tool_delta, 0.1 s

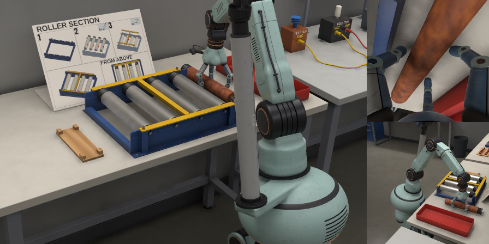R 149 926 1993, 0 100 -1, 83 0 56, 89, tips 0 -52 146, 46 26 146, -46 26 146. Base. Camera 953, 2 48 88, 100 -4 0

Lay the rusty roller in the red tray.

R514499500499501500499i501501500m500500500 B500500500
